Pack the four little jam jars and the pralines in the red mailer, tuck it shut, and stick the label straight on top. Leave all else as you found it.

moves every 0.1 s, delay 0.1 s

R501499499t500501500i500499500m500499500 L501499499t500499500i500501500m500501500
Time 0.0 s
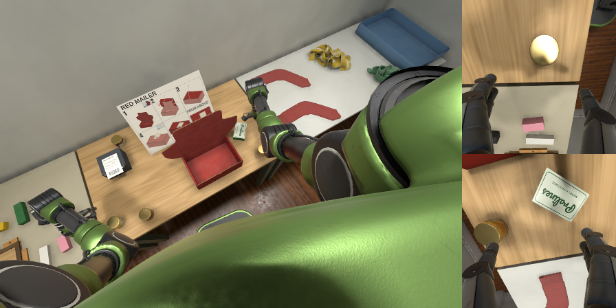C567 R533724382500600500460500592126t500425646i512574647m488574647e539638318 L352724258500600500540500408126t500575645i512426647m488426647e420649236

R504500495503496499500t500509500i500491500m500491500 L505497499500505500500t500491500i500509500m500509500
R510501487507490498500t500512500i500488500m500488500 L512493500501512501500t500488500i500512500m500512500
R514500479510485496500t500511500i500489500m500489500 L518489501501519501500t500489500i500511500m500511500
R516496474512482494500t500510499i500490499m500490499 L522486500501523502500t500489500i500511500m500511500
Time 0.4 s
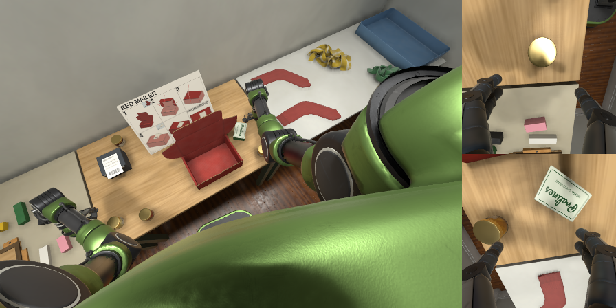C568 R535724380501600504455497589112t500435646i512564647m488564647e539640314 L354723258500600500533500406113t500566646i512436647m488436647e422649235

R514491473513481492500t500511500i500489500m500489500 L523485500500525501500t500489500i500511500m500511500
R512489473513481491500t500511500i500489500m500489500 L523486500500525501500t500489500i500511500m500511500
R509487474512482489500t500512500i500488500m500488500 L523486501500525500500t500489500i500511500m500511500
R508486474511482488500t500507500i500496500m500496500 L523487502500525500500t500489500i500511500m500511500
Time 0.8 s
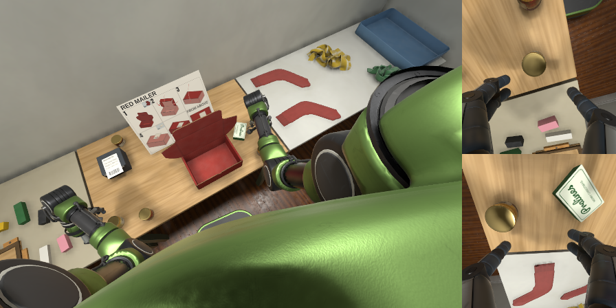C567 R538722373507598519437490577087t500447646i512551647m488551647e541649295 L361719259499600501507501400088t500553646i512448647m488448647e432652232

R508485474511482488500t500509500i500493500m500493500 L524486502500525500500t500496500i500503500m500503500
R509484472510482487500t500503500i500497500m500497500 L524486502499525500500t500484498i500512499m500512499
R511481468510482487500t500507500i500494500m500494500 L525485501499525499500t500497500i500503500m500503500
R513477463510482487500t500520497i500484499m500484499 L525485501499525499500t500485498i500513499m500513499
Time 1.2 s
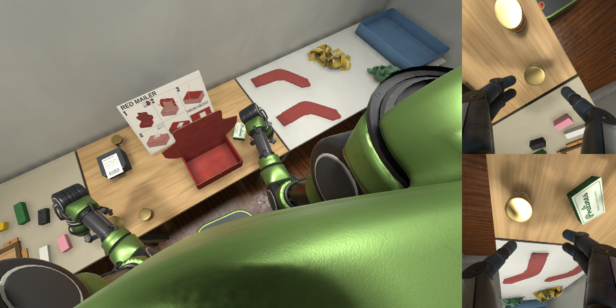C567 R541717365515594532421491561072t500455646i512545647m488545647e544652277 L369714260499600501478501402065t500541645i512458647m488458647e441653226

R516473458509483488500t500505500i500496500m500496500 L525485501500525499500t500505500i500498500m500498500
R519468453508485489500t500496500i500502500m500502500 L526485501500525499500t500505500i500497500m500497500
R523464449506488491500t500489501 L527484502500525499500
R526462448505492493500 L528484502500525498500
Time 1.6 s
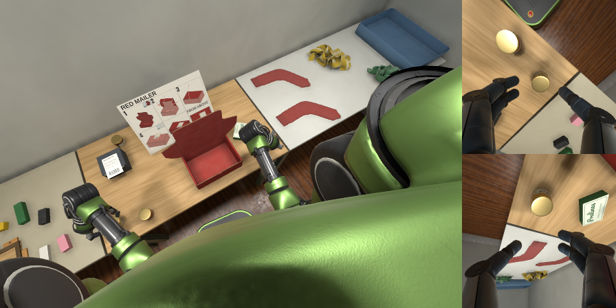C567 R546708352520587544411497545062t500461646i512540647m488540647e550652258 L377709261500600500452500412065t500542645i512460647m488460647e449653220

R528461448503495496500 L528484503500525499500
R529461450 L529484504500525499500
R524468460 L531484505500525499500
R515480475 L532484505500525499500
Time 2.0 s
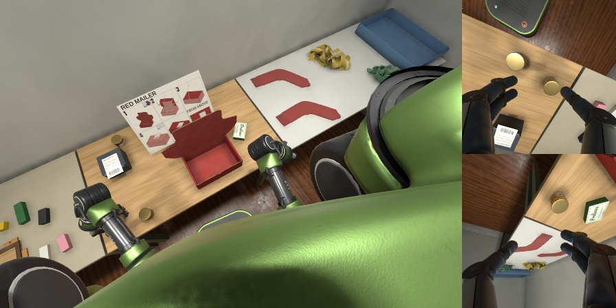C567 R555695336520585549408500539069t500457646i512542647m488542647e558647238 L386704263502600499430501429069t500543645i512458647m488458647e455652213

L534484505501525500500
R502498497 L534482505501525500500
L537478505501525501500
L539473504501525501500
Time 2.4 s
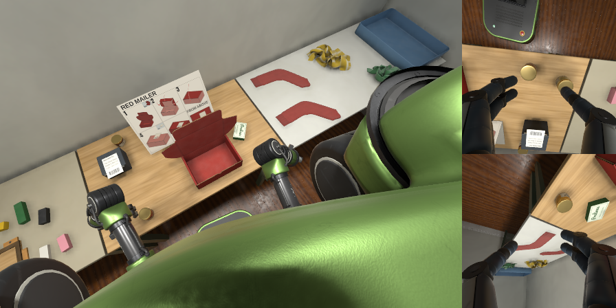C567 R558692332521585549408500539069t500457646i512542647m488542647e560644231 L396699264501600499413501451069t500543645i512458647m488458647e459650204

L533476502501520501500
L521485500
hold
hold
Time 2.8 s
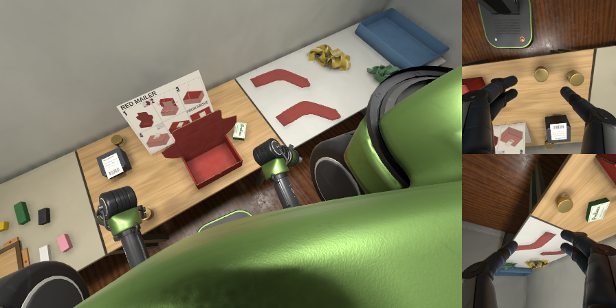C567 R558692332521585549408500539069t500457646i512542647m488542647e560644231 L406692265500600500404500470069t500543645i512458647m488458647e459647194

hold
hold
B505498505
B517494516
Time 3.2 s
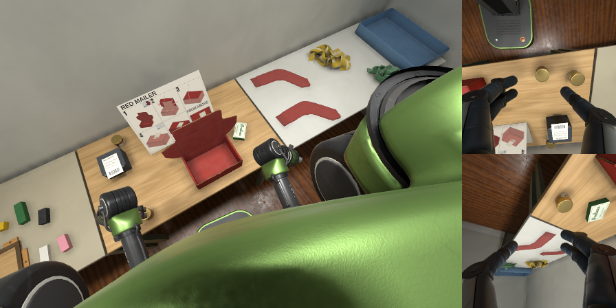C567 R558692332521585548408500539069t500457646i512542647m488542647e560644231 L406692265500600500404500471069t500543645i512458647m488458647e459647193

B532489529
B542486536
B541487535
L500500506 B531490526
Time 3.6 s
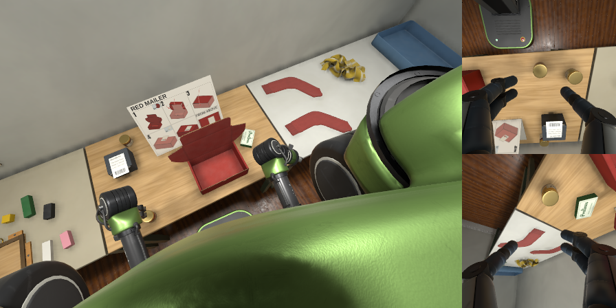C567 R557692333521585549408500539069t500457646i512542647m488542647e560645230 L406692267500600500404500471069t500543645i512458647m488458647e458647194

B514495513
L501498490501501500500
hold
hold
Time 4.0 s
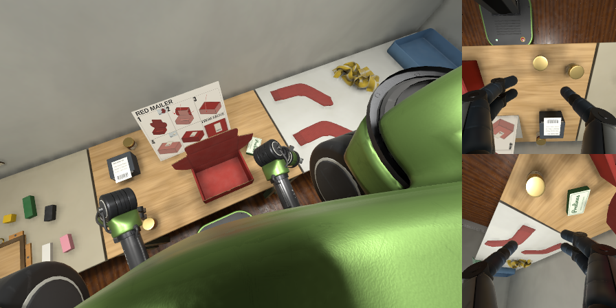C568 R558692329521585548408500540069t500457646i512542647m488542647e561644227 L407692263500600500404500471069t500543645i512458647m488458647e460646189

hold
hold
hold
hold
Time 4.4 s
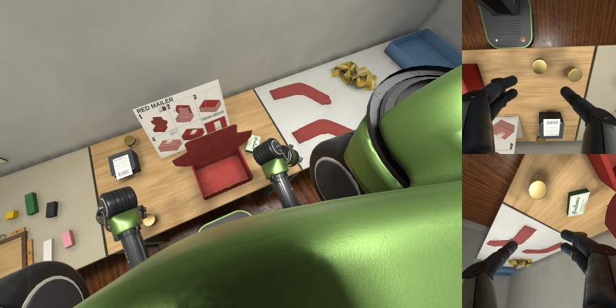C567 R557692332521585549408500539069t500457646i512542647m488542647e560644232 L406692266500600500404500471069t500543645i512458647m488458647e459647193

hold
hold
hold
hold
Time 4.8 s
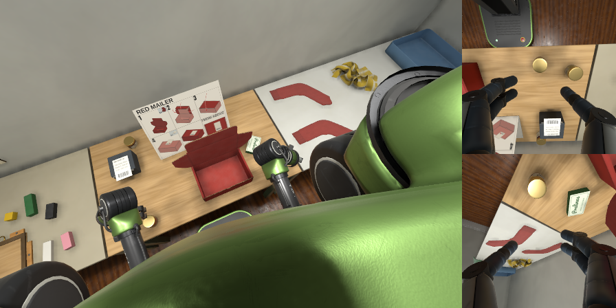C567 R558692332521585548408500539069t500457646i512542647m488542647e560644231 L406692265500600500404500471069t500543645i512458647m488458647e459646193

hold
R500501502 L500501502
R500505501e500504500 L500505501e500504500
R500511500e500512500 L500511500e500512500
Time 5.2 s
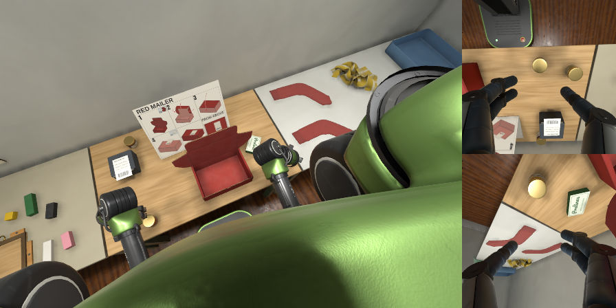C567 R558692332521585548408500539069t500457646i512542647m488542647e560644231 L406692265500600500404500471069t500543645i512458647m488458647e459646192

R500520499e500520500 L500520499e500520500
R500528499e500525500 L500528499e500525499
R500532499e500527500 L500532499e500527499
R500533500e500528500 L500533500e500527499
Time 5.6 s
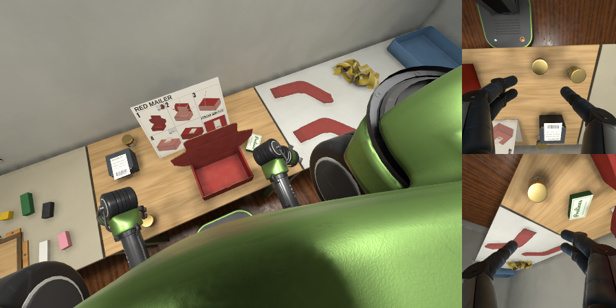C567 R558693332521585549408500539069t500457646i512542647m488542647e560643231 L406693265500600500404500471069t500543645i512458647m488458647e459645193

R500530500e500528500 L500530500e500528499
R500528500e500528500 L500528500e500528500
R500527499e500528500 L500527499e500528500
R500527499e500528500 L500527499e500528500
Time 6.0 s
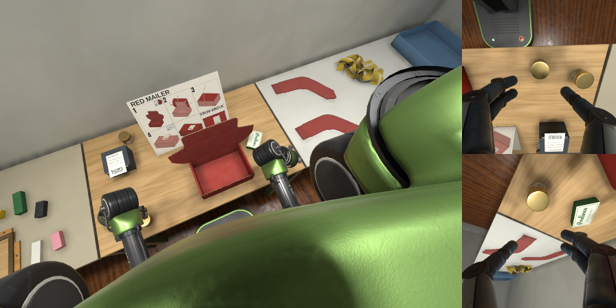C567 R558694332521585548408500539069t500457646i512542647m488542647e560643231 L406694265500600500404500471069t500543645i512458647m488458647e459645192

R500527499e500528500 L500527499e500528500
R500526500e500528500 L500526500e500528500
R500523500e500528500 L500523500e499528501
R500516500e500523500 L500516500e499524501
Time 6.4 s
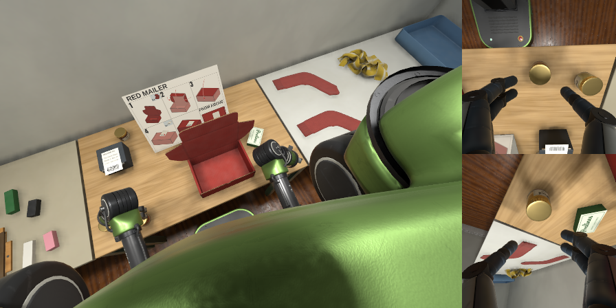C567 R558693332521585548408500539069t500457646i512542647m488542647e560644231 L406693265500600500404500471069t500543645i512458647m488458647e459646193

hold
hold
hold
hold
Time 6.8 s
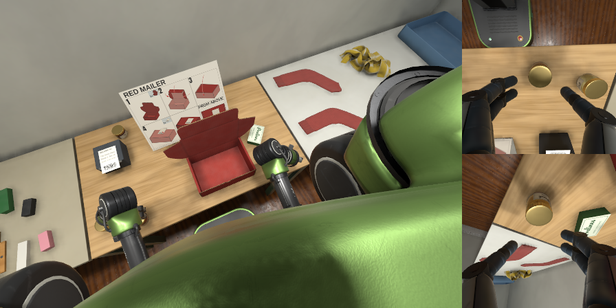C567 R558692332521585549408500539069t500457646i512542647m488542647e560644231 L406691265500600500404500471069t500543645i512458647m488458647e459646193

R501501500 L499515500
L498528501
L498537501
L499536501
L499531500
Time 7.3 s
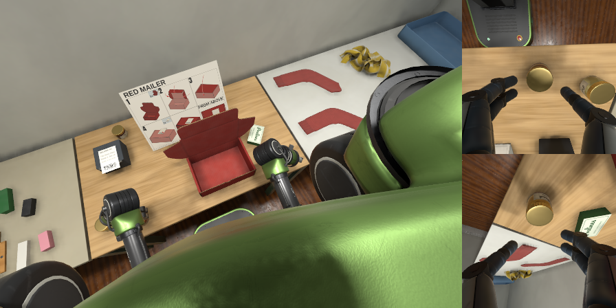C567 R558692332521585548408500539069t500457646i512542647m488542647e560644231 L406700265500600500404500471069t500543645i512458647m488458647e460646193

L500525500
L500518499
L500512500
L500507500
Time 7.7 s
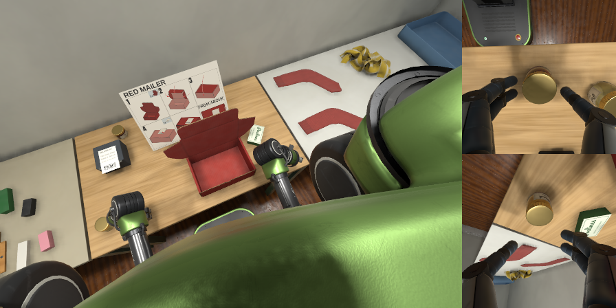C567 R558692332521585548408500539069t500457646i512542647m488542647e560644231 L406707265500600500404500471069t500543645i512458647m488458647e460647193

hold
hold
Lt500496500i500504500m500504500
Lt500495500i500505500m500505500
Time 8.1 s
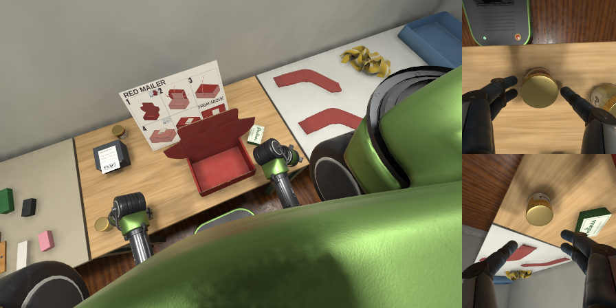C567 R558692332521585548408500539069t500457646i512542647m488542647e560644231 L406709266500600500404500471069t500543645i512458647m488458647e460647193

Lt500495500i500505500m500505500
Lt500495500i500505500m500505500
Lt500495500i500505500m500505500
Lt500495500i500505500m500505500
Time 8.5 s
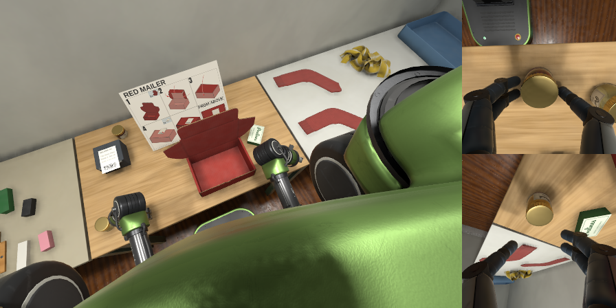C567 R558692332521585548408500539069t500457646i512542647m488542647e560644231 L406709266500600500404500471057t500538645i512464647m488464647e460647193

Lt500499500i500505500m500505500
Lt500501500i500505500m500505500
Lt500499500i500501500m500501500
Lt500492499i500504499m500504499
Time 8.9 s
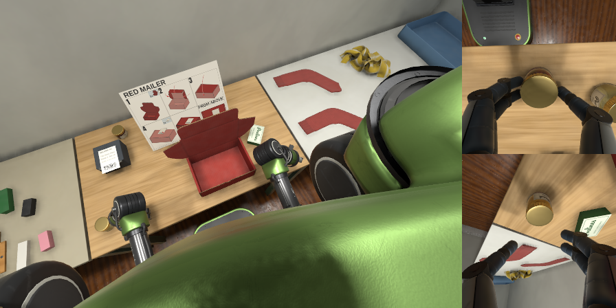C567 R558692332521585548408500539069t500457646i512542647m488542647e560644231 L406709266500600500404500471052t500537645i512468647m488468647e459647193

Lt500485497i500508498m500508498
Lt500481495i500512497m500512497
Lt500483496
Lt500483496i500514497m500513497
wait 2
L500484499
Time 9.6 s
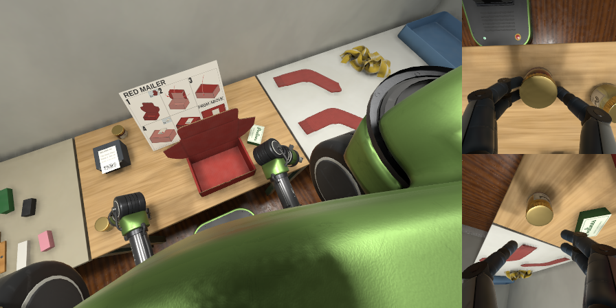C567 R558692332521585548408500539069t500457646i512542647m488542647e560644231 L406709266500600500404500471048t500533645i512468646m488468646e460647193

L502468500
L508452504500503500500
L517448508500508500500
L530460515500514500500
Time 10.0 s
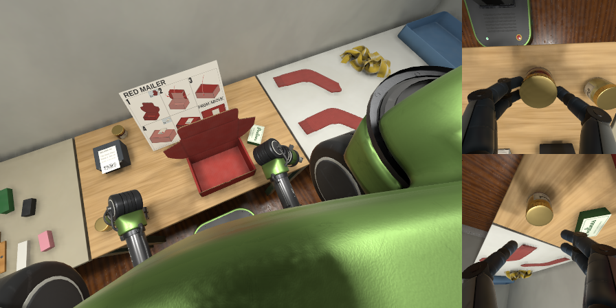C567 R558692332521585548408500539069t500457646i512542647m488542647e560644231 L407699266500600500404500473048t500533645i512468646m488468646e459646192

L540476520500520500500
L546488523500523500500
L547492525500525500500
L547492525500525500500
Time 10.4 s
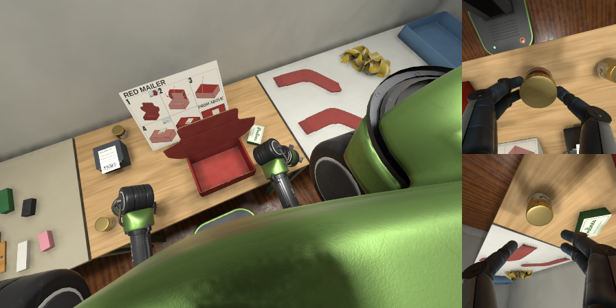C567 R558692332521585548408500539069t500457646i512542647m488542647e560644231 L419691272499600500400499494048t500533645i512468646m488468646e452646189

L546491525500525499500
L545491524500525499500
L544490523500525499500
L542489522500525499500
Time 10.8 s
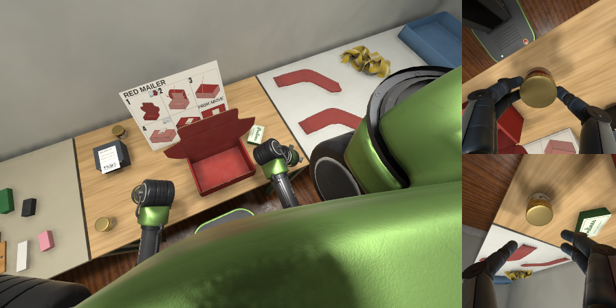C567 R558692332521585548408500539069t500457646i512542647m488542647e560644231 L434688280499600500402499521048t500533645i512468646m488468646e442647192

L541489521500525499500
L539489521500525499500
L538489520500525499500
L537489520500525500500
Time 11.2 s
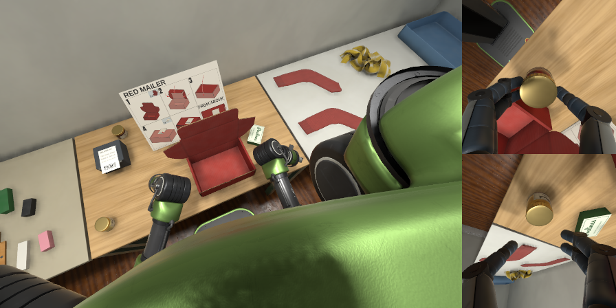C567 R558692332521585548408500539069t500457646i512542647m488542647e560644231 L447685287499600500412499548048t500533645i512468646m488468646e437649198

L536489519500525500500
L535490519500525499500
L534490518500525499500
L533491518500525499500
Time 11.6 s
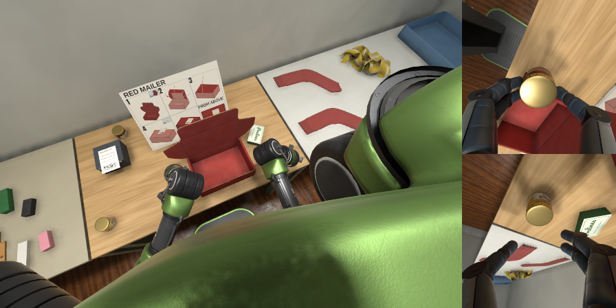C567 R558692332521585548408500539069t500457646i512542647m488542647e560644231 L458681294499600500429500570048t500533645i512468646m488468646e436651206

L533491518500525499500
L533492518500525499500
L532492518500525499500
L532493518500525500500
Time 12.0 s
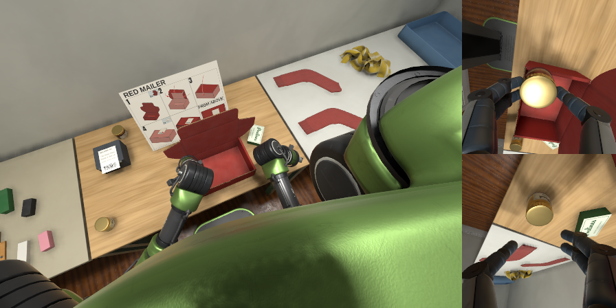C567 R558692332521585548408500539069t500457646i512542647m488542647e560644231 L469679300499600499451500587048t500533645i512468646m488468646e439652213

L531494518501525500500
L531495519501525499500
L531497519500525499500
L531499520500525499500
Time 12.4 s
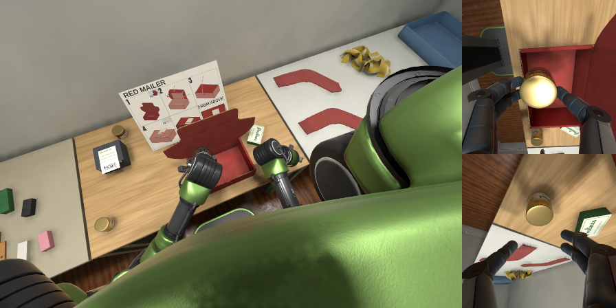C567 R558692332521585548408500539069t500457646i512542647m488542647e560644231 L479677306499600500477500597048t500533645i512468646m488468646e442653219

L530502521500525499500
L528506522500525499500
L527510523501525499500
L524515522501523499500
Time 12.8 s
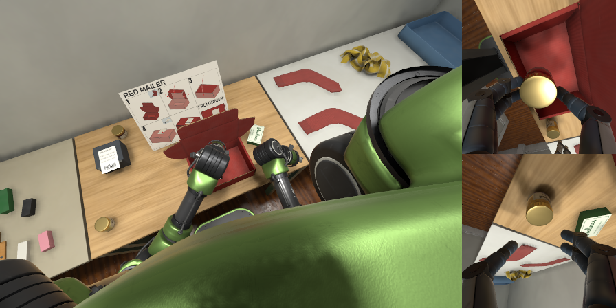C567 R558692332521585548408500539069t500457646i512542647m488542647e560644230 L489679313500600499506501600048t500533645i512468646m488468646e446653226

L521518519501519499500
L514514513501513499500
hold
hold
